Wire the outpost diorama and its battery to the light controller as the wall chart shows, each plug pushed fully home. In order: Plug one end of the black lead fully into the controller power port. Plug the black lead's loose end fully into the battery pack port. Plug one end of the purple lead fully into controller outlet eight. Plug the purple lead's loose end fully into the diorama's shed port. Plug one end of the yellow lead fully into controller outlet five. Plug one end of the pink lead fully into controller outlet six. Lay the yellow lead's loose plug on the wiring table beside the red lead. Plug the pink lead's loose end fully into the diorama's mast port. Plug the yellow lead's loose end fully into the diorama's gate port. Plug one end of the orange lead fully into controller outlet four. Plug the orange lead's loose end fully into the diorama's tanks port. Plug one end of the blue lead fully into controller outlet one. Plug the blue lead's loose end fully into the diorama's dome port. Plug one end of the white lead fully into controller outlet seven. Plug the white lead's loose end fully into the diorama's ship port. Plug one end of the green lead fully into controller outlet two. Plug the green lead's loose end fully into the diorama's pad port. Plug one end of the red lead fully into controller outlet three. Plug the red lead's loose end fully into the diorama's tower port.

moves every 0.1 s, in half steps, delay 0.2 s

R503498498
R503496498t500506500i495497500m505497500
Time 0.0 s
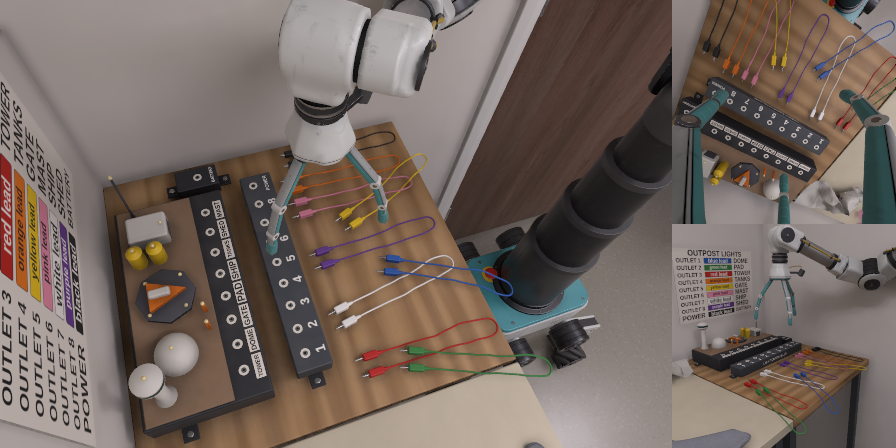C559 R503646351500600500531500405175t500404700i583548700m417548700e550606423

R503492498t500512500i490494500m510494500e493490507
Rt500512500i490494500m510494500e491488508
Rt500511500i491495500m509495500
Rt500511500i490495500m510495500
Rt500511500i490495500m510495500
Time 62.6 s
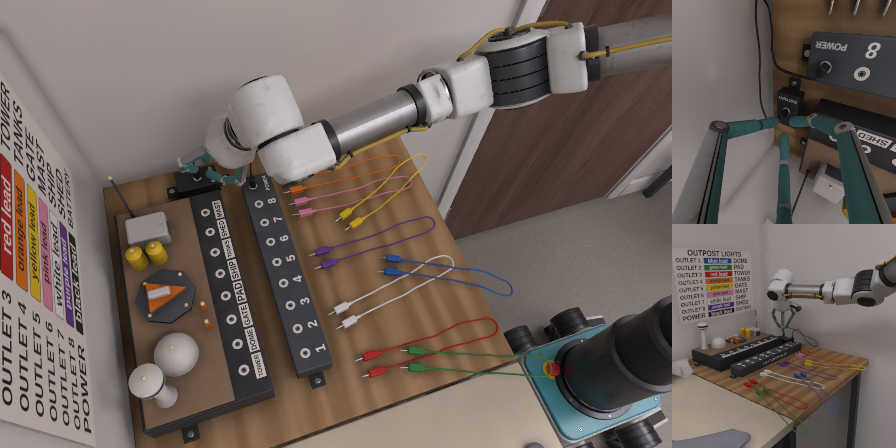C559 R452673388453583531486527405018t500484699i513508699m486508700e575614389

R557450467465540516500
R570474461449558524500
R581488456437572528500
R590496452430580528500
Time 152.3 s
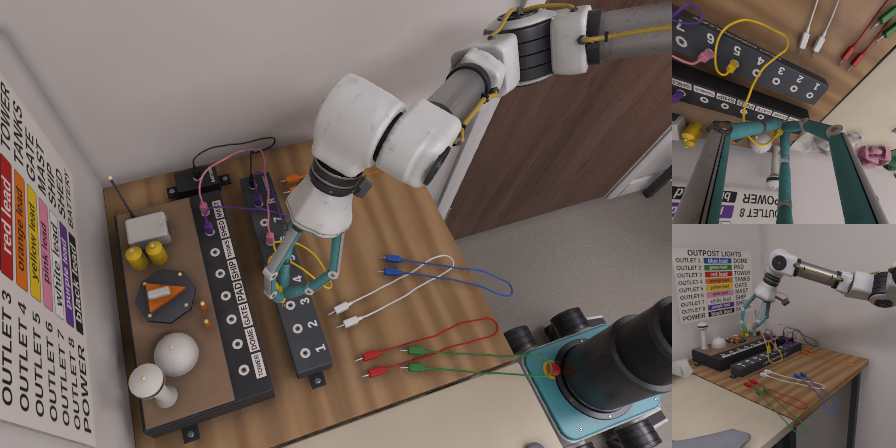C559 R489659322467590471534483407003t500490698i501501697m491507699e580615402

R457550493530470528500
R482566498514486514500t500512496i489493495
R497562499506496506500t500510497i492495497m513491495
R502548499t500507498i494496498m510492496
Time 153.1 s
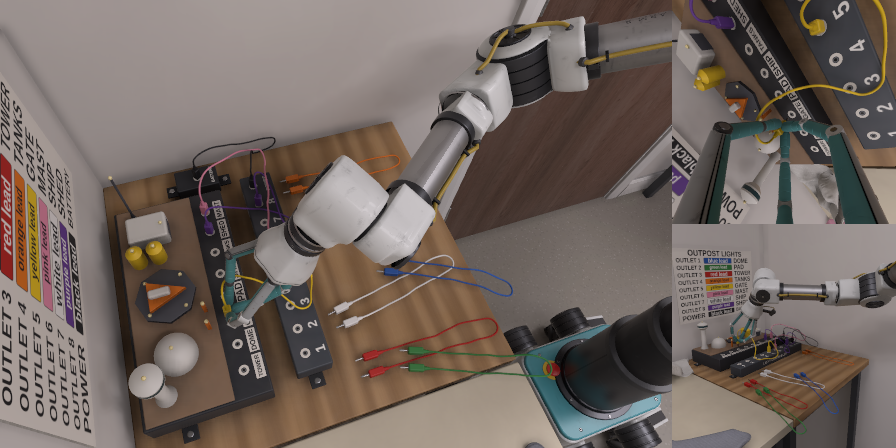C559 R472672320448584486562527427003t500489699i501501697m491507699e577616393

hold
R504500499499500498500
R504502499498500494500
R504504499
R502504499
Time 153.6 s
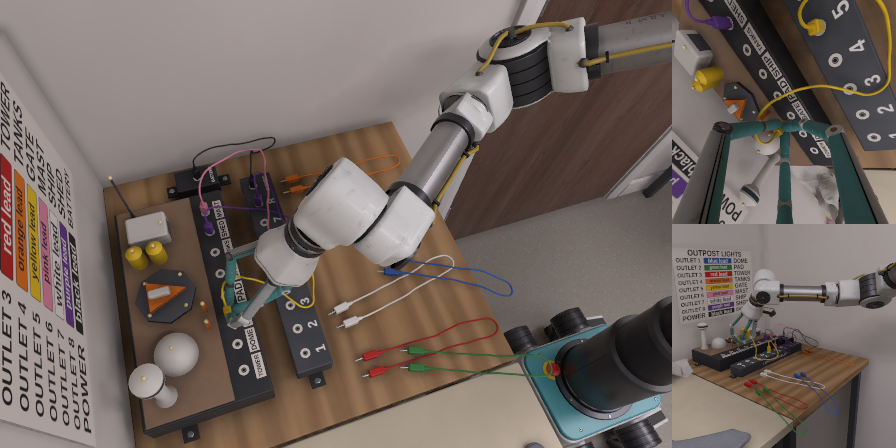C559 R472673320448584486562526426003t500490698i501501697m491507699e577617393

R502508499
R502508499
R504510499
R506510498
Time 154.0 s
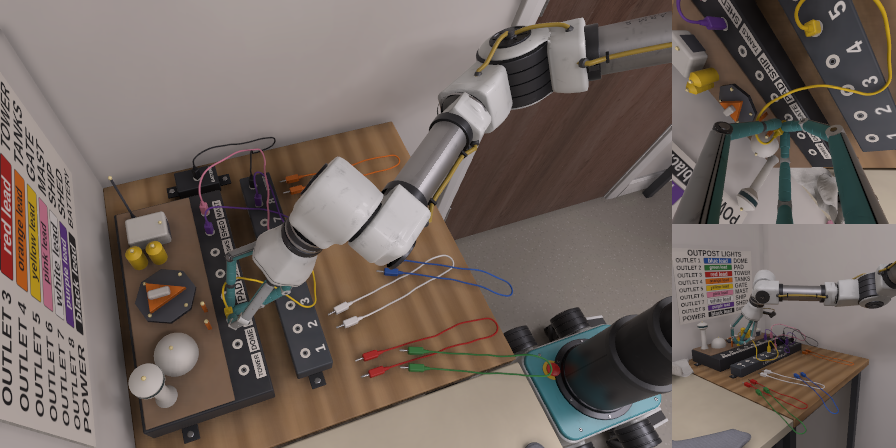C559 R472675320450585485563524426003t500490698i501501697m491507699e577616392

R507512500
R506514498t500510497i492495496m513491495
R504512499t500511497i491495496m515490494
Rt500512496i490494495m516489493
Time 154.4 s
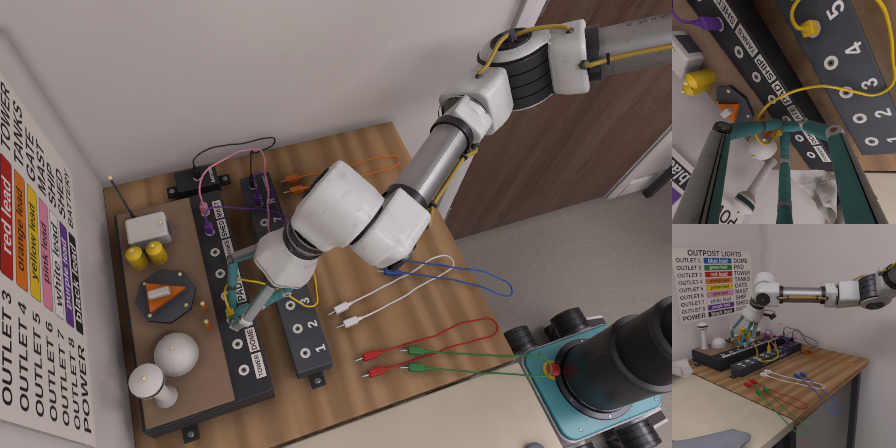C559 R472676320450585485563524426003t500489698i501501697m490507699e577617392

hold
hold
R503500498
R503498498t500508497i496498498m511492495
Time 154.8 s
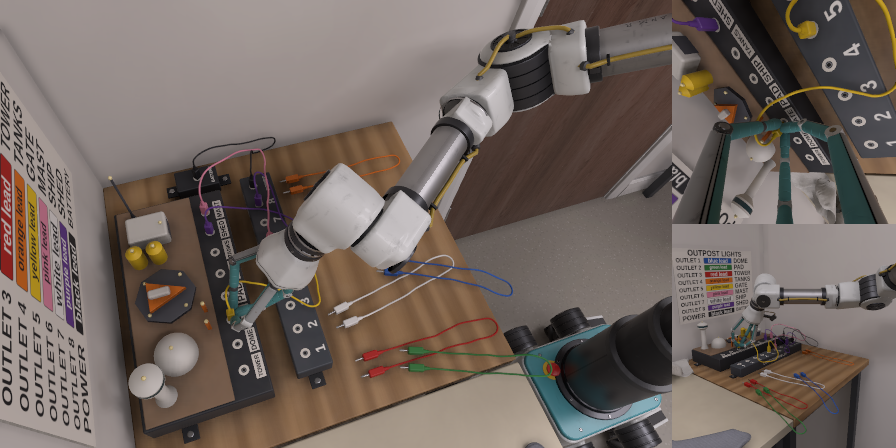C559 R473677321449585485563525426002t500490698i499500696m491507699e578618392

Rt500501500i506503502m503497499
R503496498t500496501i513507504m497500501
R501488497t500495501i515508504m496500501
R498476497503500501500t500496501i510506502m496500500
R494470494t500497500i503502500
R494472494503498501500t500499500m499501500
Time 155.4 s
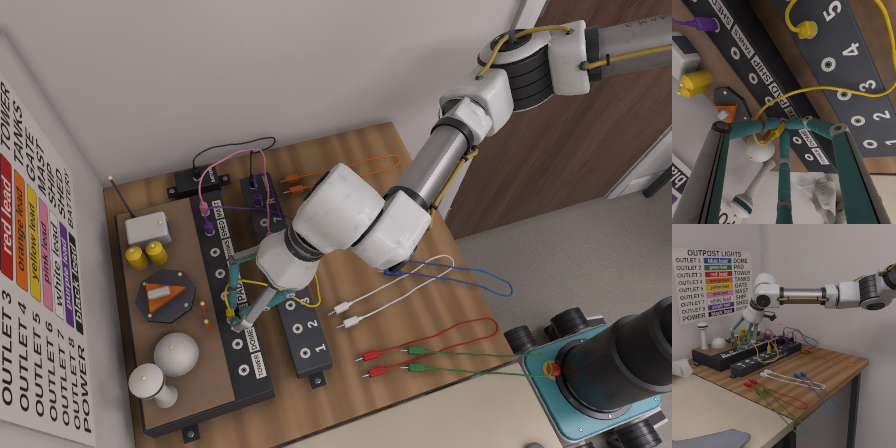C559 R473677321450585485563524426010t500487699i507504699m489507699e578618392

R498480497t500501500
Rt500501500
Rm501500500
Rt500503500i498499500m503498500
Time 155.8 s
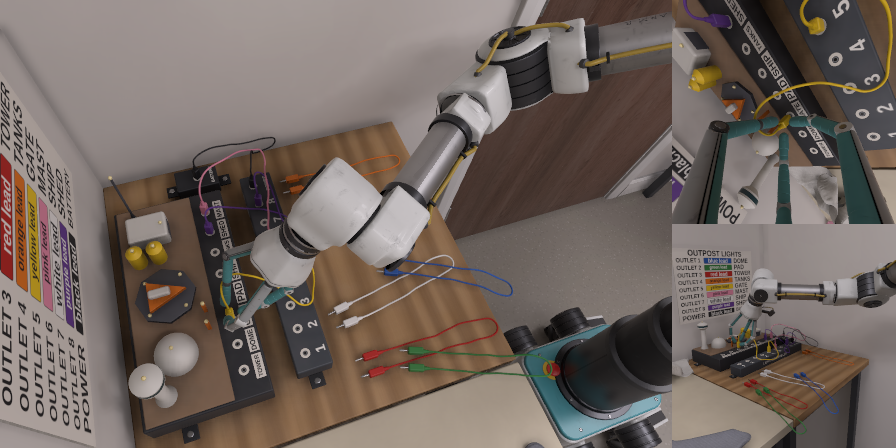C559 R471673320450585486564526427019t500484700i513508699m486508700e576616391

Rt500505500i496498500m505497500
Rt500505500i496498500
Rt500505500i496498500m505497500
Rt500505500i496498500m505497500
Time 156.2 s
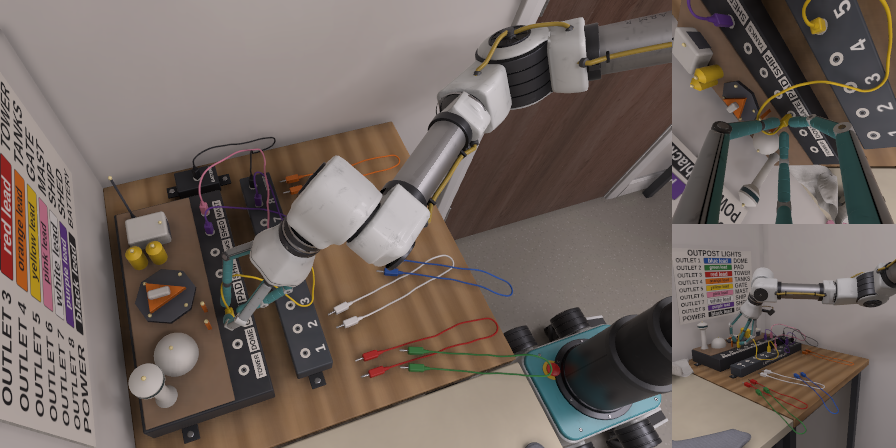C559 R471673320450585486564526427013t500487700i512507699m489507700e576615392

Rt500505500i496498500m505497500
Rt500500499i496497500m500500499
Rt500502499i500499500m503498499
Rt500508497i493496497m510494496
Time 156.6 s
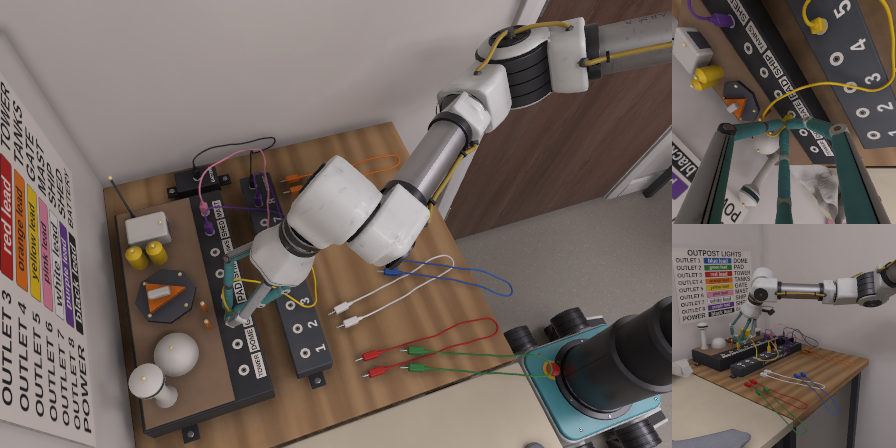C559 R471672320450585486564526427004t500492700i507505700m492505701e576615392

Rt500512496i489493494m515491494
Rt500512496i489493495
R502504499t500507498i492495497m510494496
R504510499
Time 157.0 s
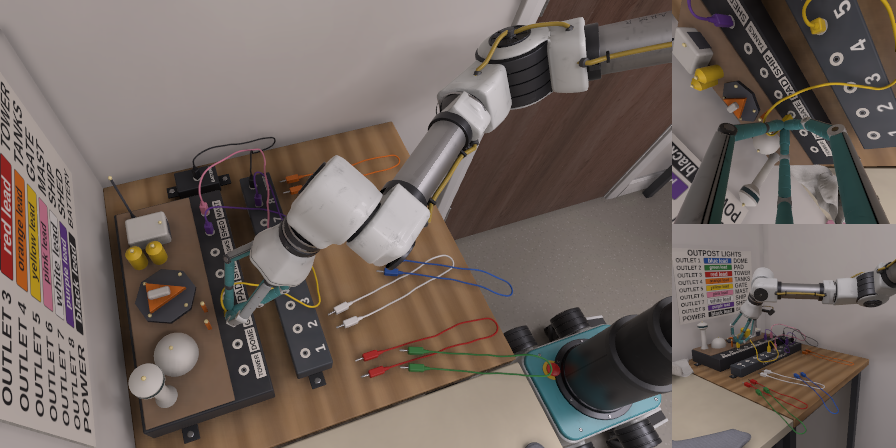C559 R471672320450585486564526427000t500494699i505503699m494505700e576615392

R507516500t500508497i491495496m511493495
R508520502t500510496i489494495m513492494
R507524503t500507498i494496497m509495496
R507526503502500499500
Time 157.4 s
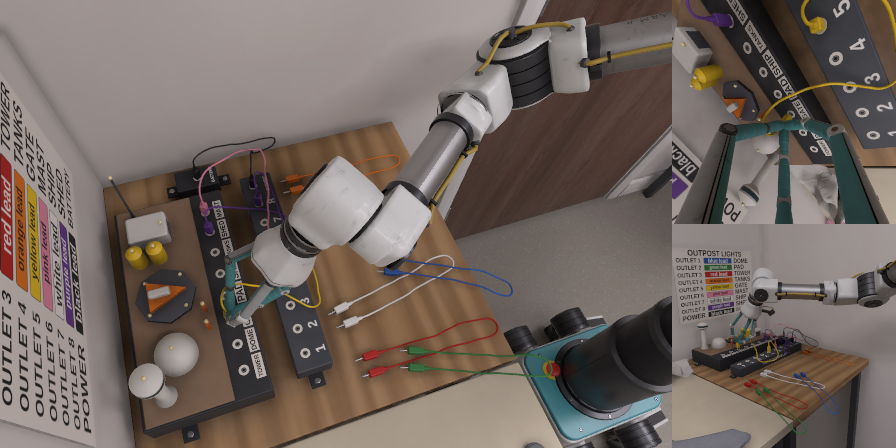C559 R472673320449585486563526427000t500494699i504503699m495503699e576616392

R508528502
R508530502
R506526501
hold
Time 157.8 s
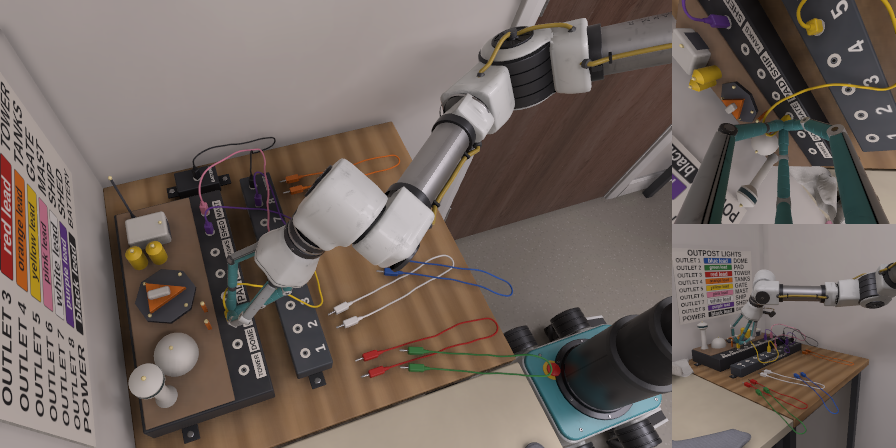C559 R472674320448584486563526427000t500494699i504502698m494503699e577617392

hold
R504510499t500506498i495497498m509496497
R504498499t500500499i501501500m502500499
R510484501t500493500i508505501m495504500
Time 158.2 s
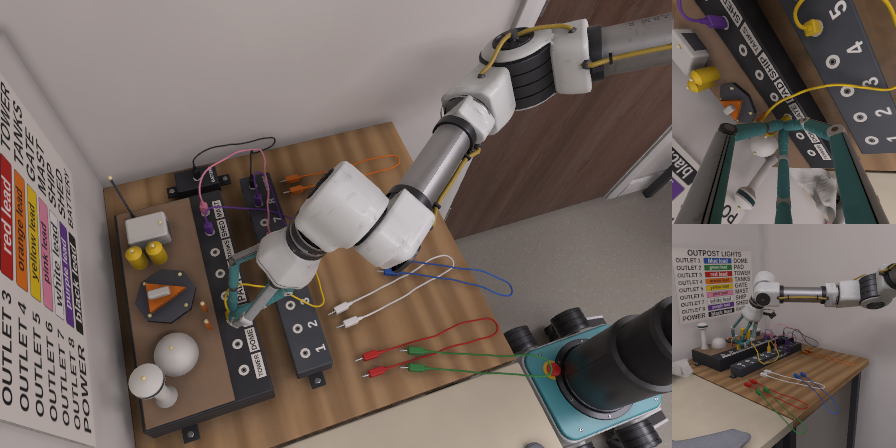C559 R472675320448584486563527427000t500494699i504502698m493503699e577617392

R519470504t500490500i510506501m492506500
R531444506m492505501
R542430508
R544426512499504498500
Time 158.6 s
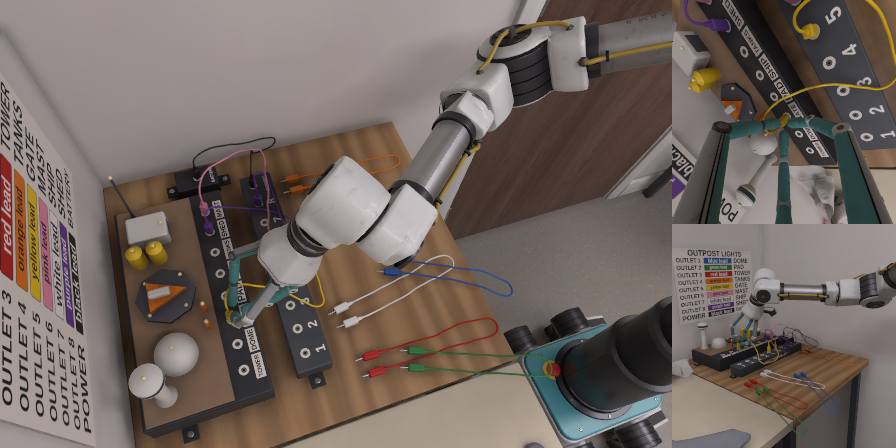C559 R474672321449585486563526427015t500485699i512507699m488507699e577616393

R539436515496508498500
R527458523486522497500
R520480534478538496500
R517494551464562493500
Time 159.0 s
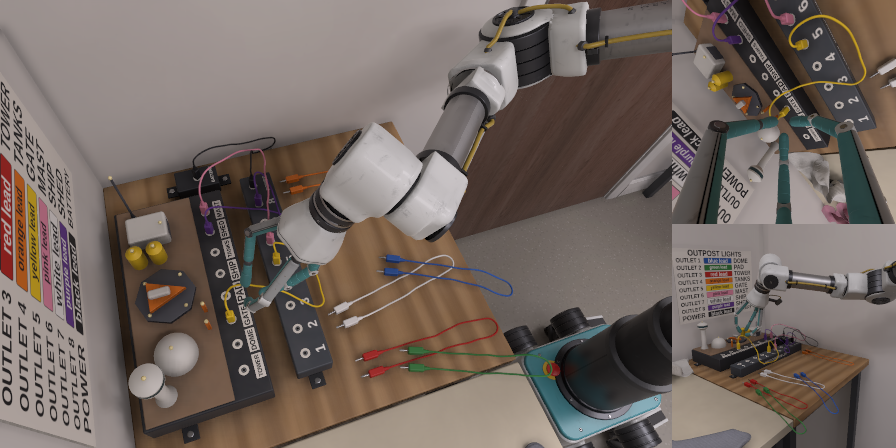C559 R481660323449585486561524425020t500483699i514508699m486508700e578614400

R518496567454580492500
R522498579444594492500
R524498583438600491500
R524498587436602490500
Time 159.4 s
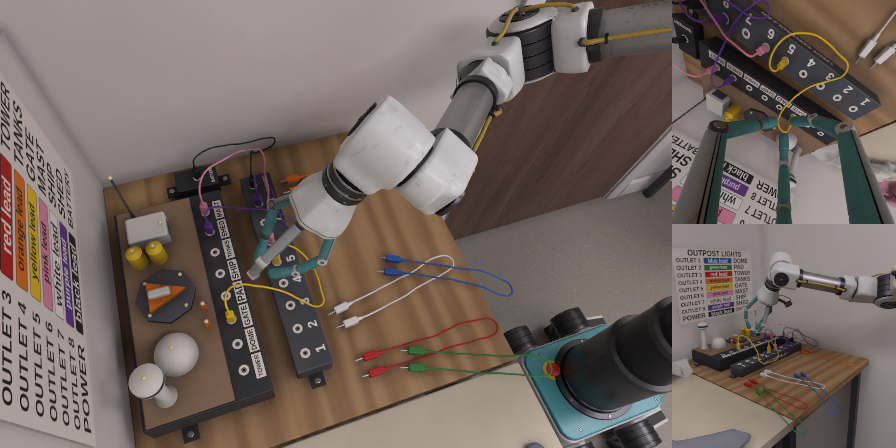C559 R484659333447584487527502404020t500483699i514508699m486508700e583617406

R524498587436602490500
R524498587436602490500
R524498587434602491500
R523498585431602490500
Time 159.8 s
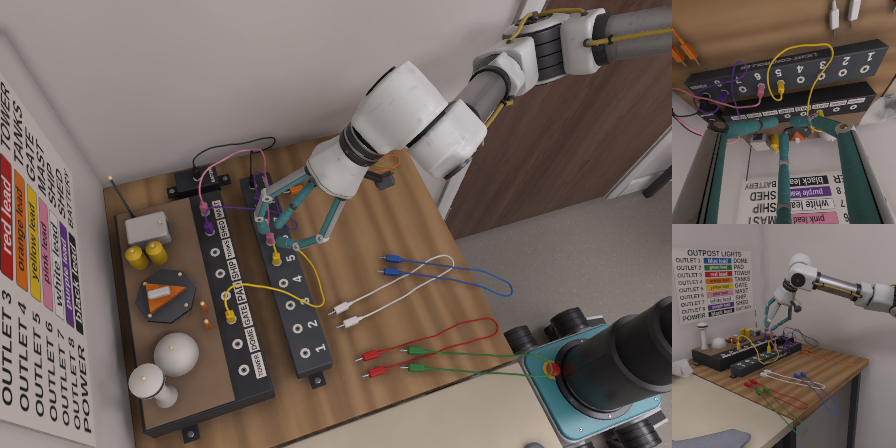C559 R488659349445582488465463414020t500483699i514508699m486508700e594625413

R524498587431602490500
R523498588431602490500
R524498587430600492500
R524500587430598492500
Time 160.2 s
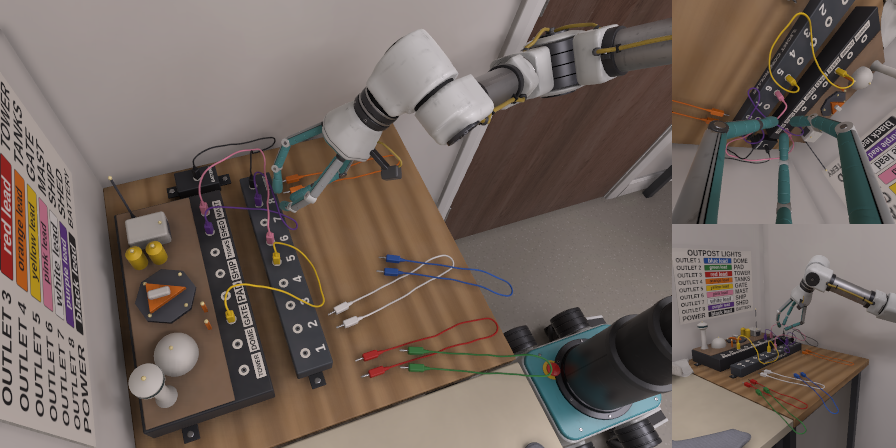C559 R491659365442581488424441473020t500483699i514508699m486508700e605634416

R523502585431596493500
R520518578438588493500
R520540566445576493500
R516568549459556496500
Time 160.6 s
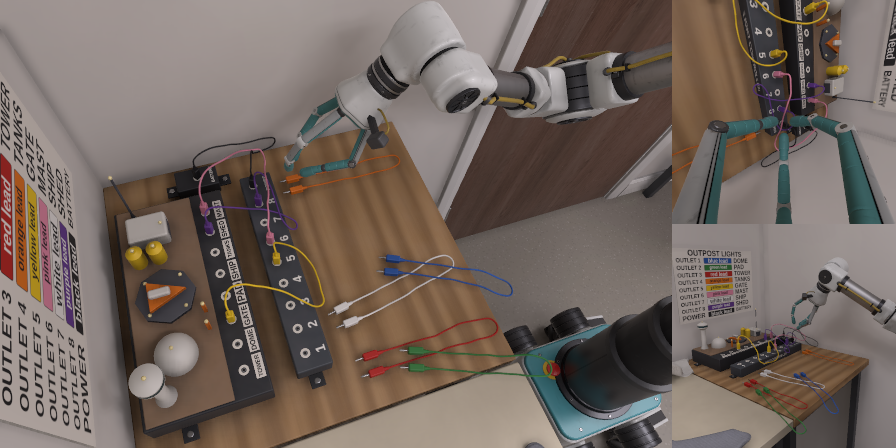C559 R495659381439578489427450546020t500483699i514508699m486508700e616645410

R512588533472538497500
R507602517487522499500
R504600507
R503578501
